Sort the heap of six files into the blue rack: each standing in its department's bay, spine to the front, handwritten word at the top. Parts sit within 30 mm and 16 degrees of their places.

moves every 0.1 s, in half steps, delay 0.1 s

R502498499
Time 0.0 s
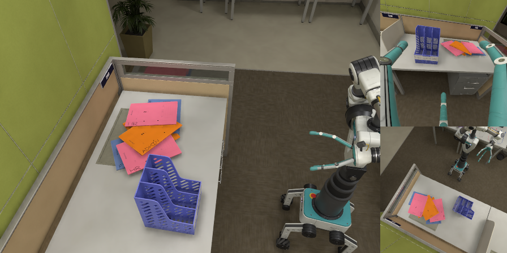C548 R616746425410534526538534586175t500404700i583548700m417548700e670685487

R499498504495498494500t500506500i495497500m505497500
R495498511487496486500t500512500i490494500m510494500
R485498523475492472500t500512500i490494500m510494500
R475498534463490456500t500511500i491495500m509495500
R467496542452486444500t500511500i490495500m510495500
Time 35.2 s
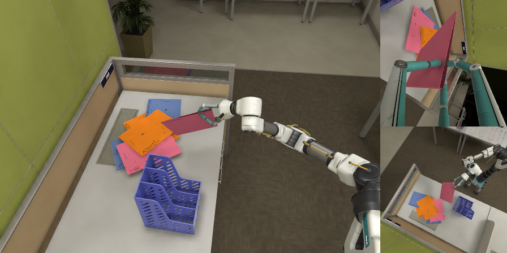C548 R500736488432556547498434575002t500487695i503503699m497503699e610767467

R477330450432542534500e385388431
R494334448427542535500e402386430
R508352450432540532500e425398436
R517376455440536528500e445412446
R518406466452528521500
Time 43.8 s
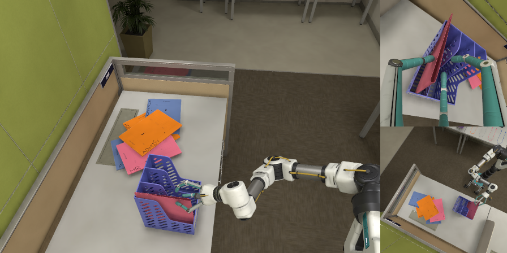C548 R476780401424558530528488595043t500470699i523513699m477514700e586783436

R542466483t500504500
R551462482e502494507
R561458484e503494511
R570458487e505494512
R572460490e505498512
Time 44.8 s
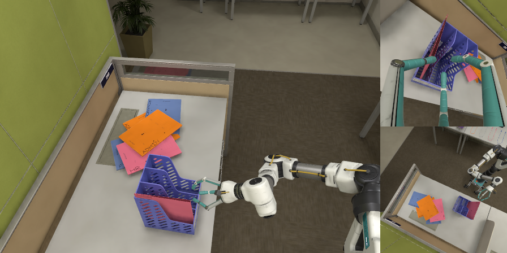C548 R494769398424558529528488595040t500474699i523513699m477514700e587782437

hold
R506496521502498499500
R510492551506496495500
R519490593507494492500e550488571
R524488626508492488500e569480593
R527486650508490486500e584476604
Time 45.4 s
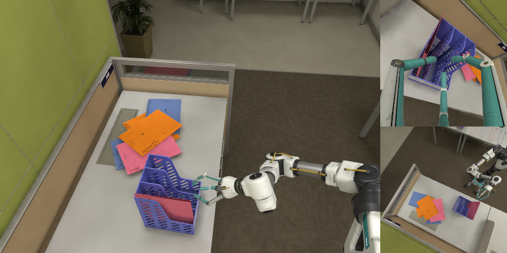C548 R496768404425559529526485595040t500474699i523513699m477514700e590781442

R530486663511488484500e594472605
R532488668511486482500e602470601
R534492668511486482500e604466593
R534496668510486480500e604464585
R534500668510486480500e603462576
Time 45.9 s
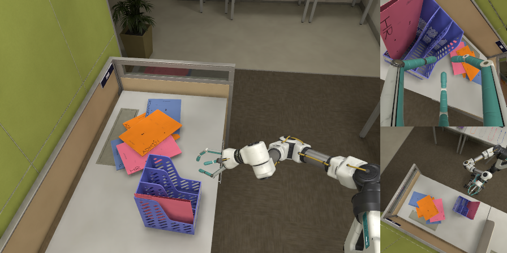C548 R501767436429565528516477596040t500474699i523513699m477514700e607776462

R536504669510486480500e601460567
R539510668510486480500
R541516666510486480500
R544522665510486480500
R546530663511488478500
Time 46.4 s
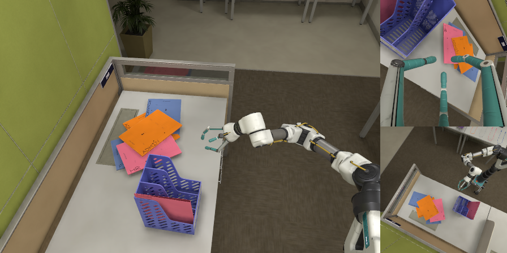C548 R508769470436573526503469595040t500474699i523513699m477514700e626768475

R549538660511488478500
R550548656511488478500e560472522
R554556651511488478500e555474518
R557564648513488477500
R559572642513488477500
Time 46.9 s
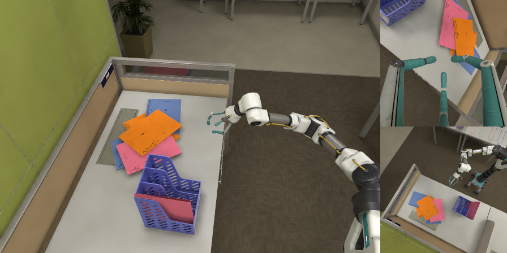C548 R518779502446580525489463592040t500474699i523513699m477514700e639763480

R560580636513490477500
R561586632511490476500
R563592627511492476500
R564598623511492476500
R566604617513492477500
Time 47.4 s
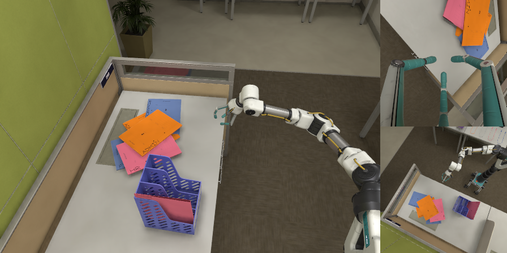C548 R529793528456585527477460589040t500474699i523513699m477514700e644761481

R568608611513492477500
R569612608513492477500
R567612605513492477500
R566610601512492479500e467518490
R563606591512492479500e458518488
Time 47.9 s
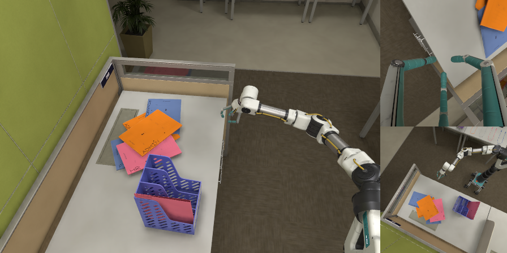C548 R543815552468589532465458584040t500474699i523513699m477514700e643764480

R555586576511494482500
R542566556508496486500
R528540533507498492500
hold
hold
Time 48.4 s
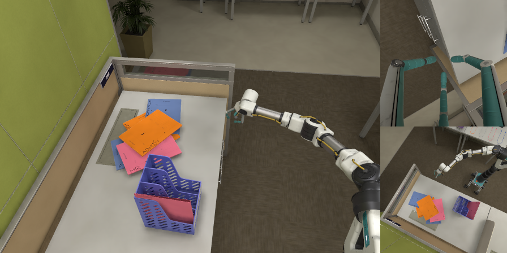C548 R554835569478591536456458579040t500474699i523513699m477514700e637767478

hold
hold
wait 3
R502494492
hold
hold
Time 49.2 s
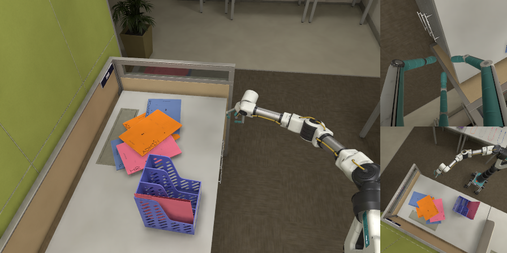C548 R555836570479590537455457579040t500474699i523513699m477514700e637767478

hold
hold
B502499501
B507496504
B514491509
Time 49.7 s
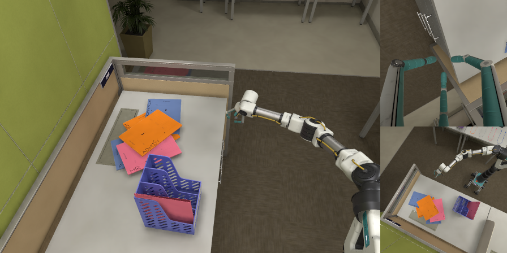C548 R554836570479590537455457578040t500474699i523513699m477514700e637767478

B521486514
B529481519
B536477523
B542474527
R501498498 B547471530
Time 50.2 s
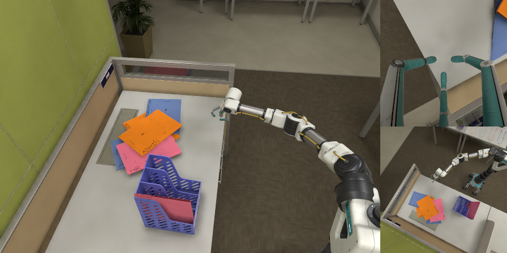C548 R531836575477590536451457576040t500474699i523513699m477514700e618767489

B551469533
B555467535
B558465537
B560464538
B560464539
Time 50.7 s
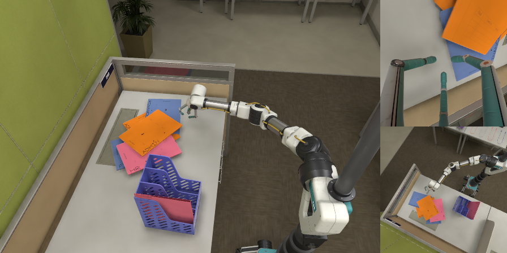C548 R474836584472590532441457568040t500474699i523513699m477514700e577767508

B559464538
B558465537
B556467536
B552469534
B548471531
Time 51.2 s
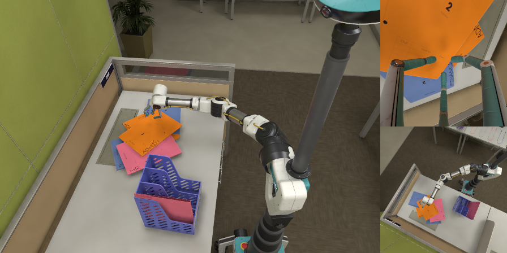C548 R415836583468591528432457559040t500474699i523513699m477514700e529767523

B543473528
B537477524
B530481520
B523485515
B516490510
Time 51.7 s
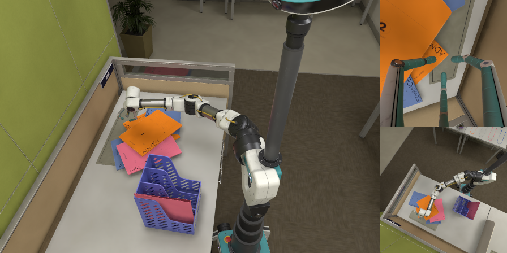C548 R380836579466591525427458553040t500474699i523513699m477514700e494767529

R507494496 B508495506
hold
hold
hold
hold
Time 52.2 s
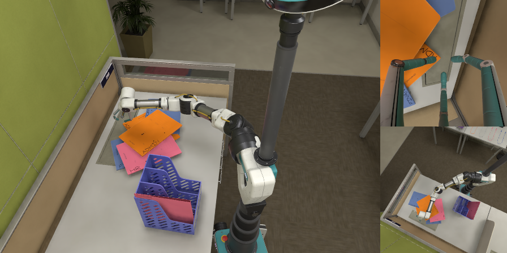C548 R372836577465590525426457551040t500474699i523513699m477514700e487767530

hold
hold
hold
hold
R501522498
R498546499
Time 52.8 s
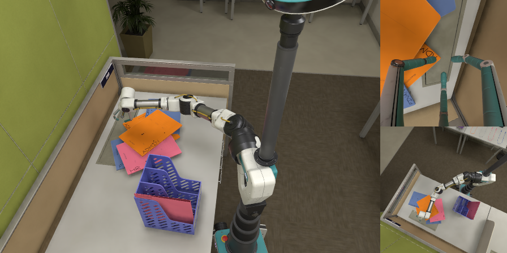C548 R372836577465590524426457551040t500474699i523513699m477514700e486767530

R498570499
R500576500500500500500
R507566496
R514550489500498500500
R526528476
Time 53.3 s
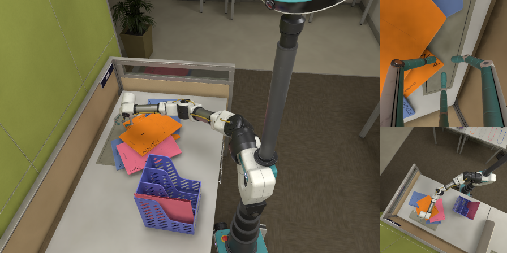C548 R371848577465591524425458552040t500474699i523513699m477514700e483772525

R540512462500496500500
R560502443500492500500
R578496427500488500500
R589492418498486499500e603468576
R596490415498486499500
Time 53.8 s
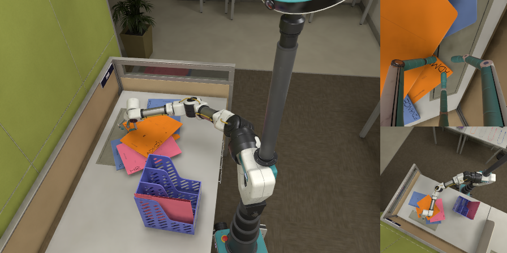C548 R379853570464590523424457549040t500474699i523513699m477514700e495774534

R602492415497486497500
R605496418497486497500t500499500
R608496423497486497500
R611496428497486497500
R613494435499488498500
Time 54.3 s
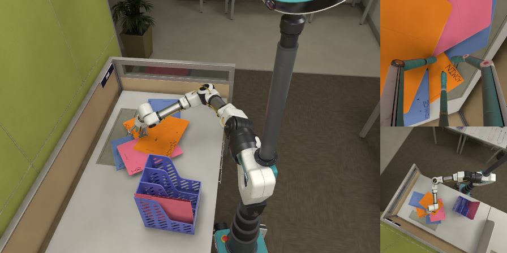C548 R398852554463591520419458541039t500475699i523513699m477514700e514761547

R615494440499490498500
R616500444497492497500t500498501
R617504449497492497500
R607506456
R591506466499494498500
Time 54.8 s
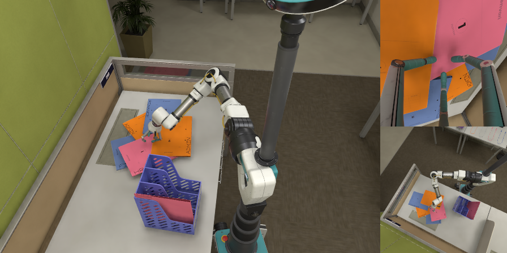C548 R418851543462591517417458536040t500474699i523513699m477514700e524740552

R561504476t500497501
R533502487
R514500494498500499500
Rt500496500
hold
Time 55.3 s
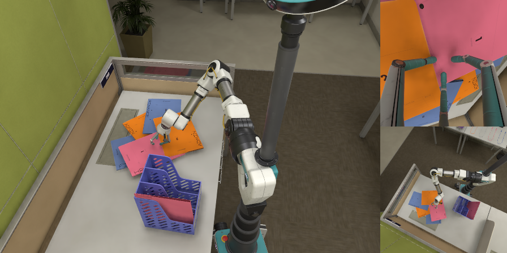C548 R431852538462591515415459534039t500475700i523513699m477514700e527730552

hold
hold
R491482502
R480462505
R478442504
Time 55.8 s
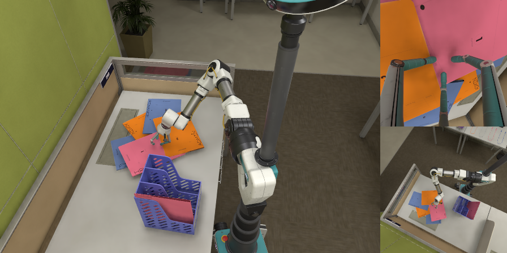C548 R432852538463592515415460535041t500473699i523513699m477514700e527729552

R482436503t500501500
R492450500t500502500
hold
R501486498t500502500
Rt500501500
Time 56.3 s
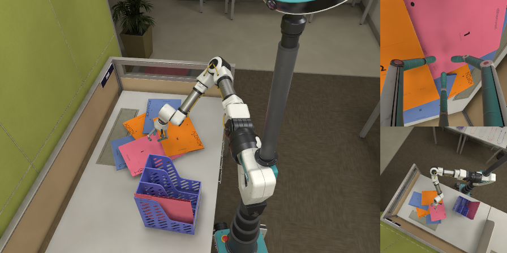C548 R428843539463592515415460535041t500473700i523513699m477514700e528724552

hold
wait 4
R500498500
hold
hold
hold
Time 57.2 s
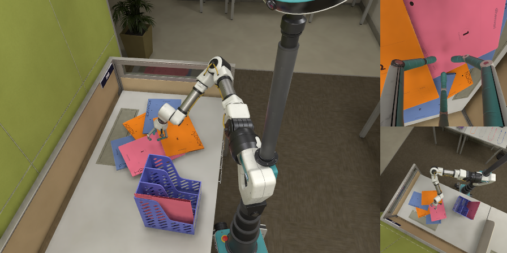C548 R428842539463592515415460535040t500474700i523513699m477514700e528724552

hold
B499502499
B494507497
B488515495
B482523492
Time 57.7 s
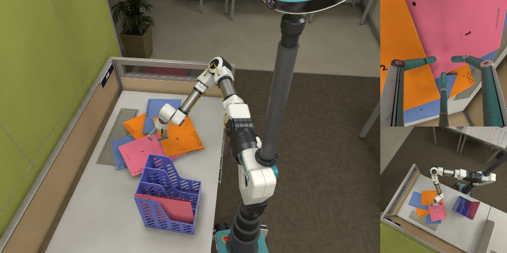C548 R430843539463592515415460535040t500474700i523513699m477514700e529724551

B477531489
B471537487
B467543485
B463547483
B461550482
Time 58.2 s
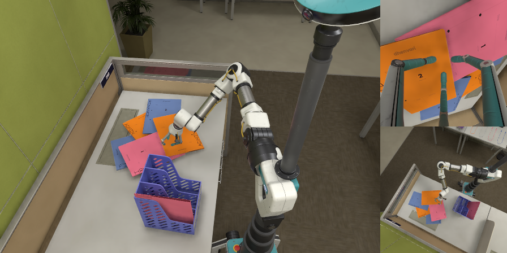C548 R454842527463592517417460539040t500474700i523513699m477514700e551724537

B459552481
B458553480
B458554480
B460553481
B462550482
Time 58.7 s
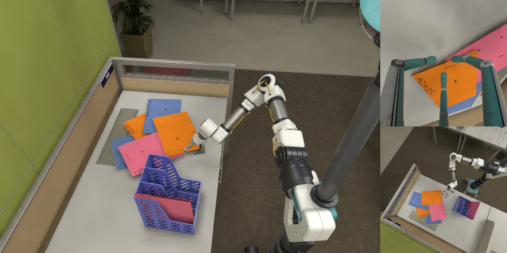C548 R489842508465592520420460545040t500474700i523513699m477514700e586724511

B464546483
R502500501 B468541485
B473535487
B478528490
B483521492
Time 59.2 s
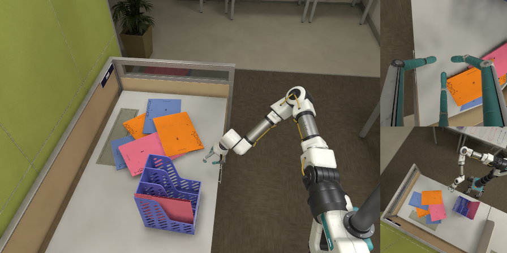C548 R515842492466591522423460550040t500474700i523513699m477514700e613724488

B489514495
B495506498
hold
hold
hold
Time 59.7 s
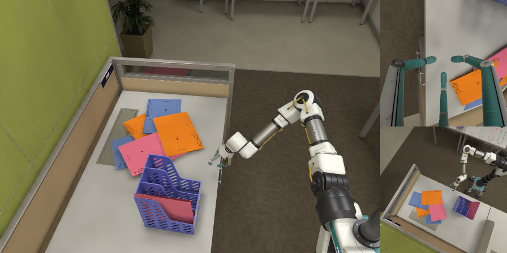C548 R520842488466592522424460551040t500474700i523513699m477514700e620724482

hold
hold
hold
hold
hold
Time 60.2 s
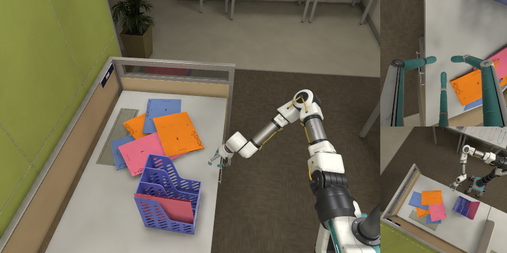C548 R520842488466592522424460551040t500474700i523513699m477514700e620724482

hold
R506490514502502501500
R509486532505506504500
R499480552510510507500
R480482563515516513500
R446490572521522521500
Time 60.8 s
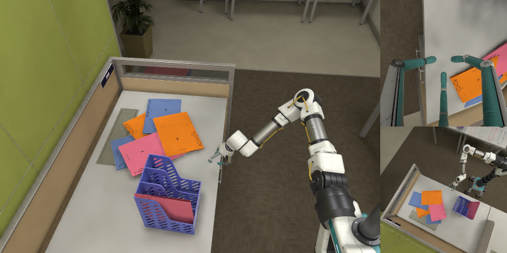C548 R520841492465591525426458551040t500474700i523513699m477514700e621722481

R416502575529528529500
R388516569536532535500
R374526561538534540500
R375534549538532540500
R384532539537530538500
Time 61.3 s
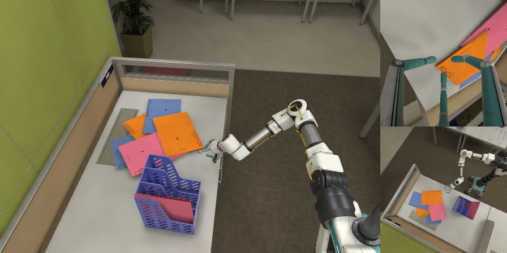C548 R503841509457577547445436554040t500474700i523513699m477514700e616744483

R409528526531524530500
R433520516524516524500
R460510507
R480504503508504509500
hold
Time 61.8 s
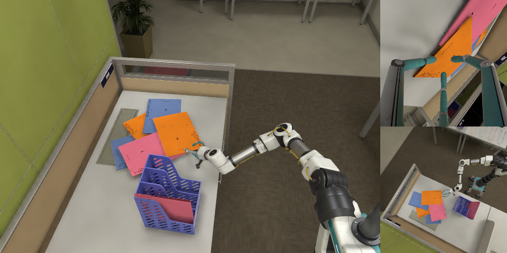C548 R485846516453558567466418547040t500474700i523513699m477514700e606774476

hold
hold
hold
R494516505502502501500
R484536512502504501500
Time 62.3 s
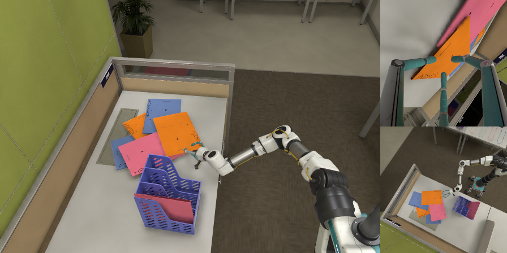C548 R484846516452556568468417546040t500474700i523513699m477514700e605775475

R476552518502506501500
R472552523500506500500
R473538530
R473522534
R475508536
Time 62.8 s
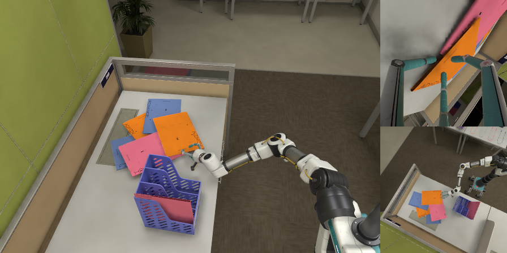C548 R479855521455556570469417547040t500474700i523513699m477513700e599784470

R478504533
R484500525
hold
Rt500498500
Rt500502500i498499500m503498500
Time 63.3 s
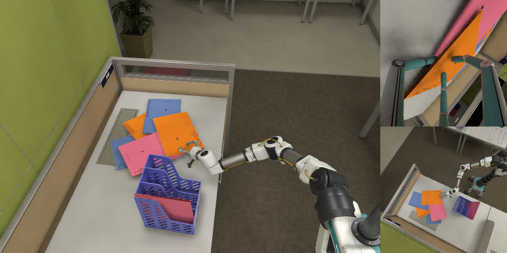C548 R476856527455556569469417547039t500476699i523513699m477514700e595786467

Rt500504500i496498500m504497500
Rm504497500
Rt500504500i496498500m505497500
Rt500504500i496498500m505498500
Rt500504500i496498500m505498500
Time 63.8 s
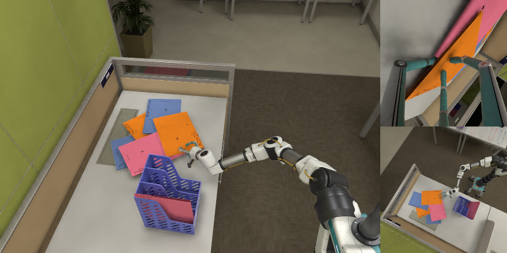C548 R475857527455556569469417547029t500480699i519511699m482510700e594787467

Rt500504500i496497500m505497500
Rt500499500i496497500m504497500
Rt500499500i496497500m504497500
Ri496497500m505497500
Ri496497500m505497500
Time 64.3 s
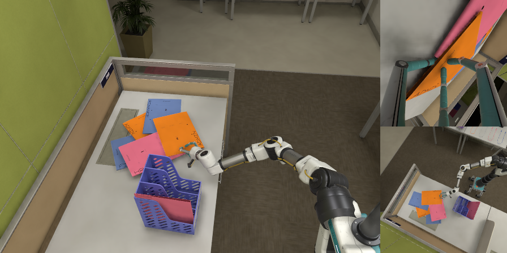C548 R475857527455556570470417547018t500481700i513508700m489506700e594787467

Ri496497500m505497500
Rt500501500i495496500m505496500
Ri495496500m505496500
Ri495496499m505496499
Ri495496499
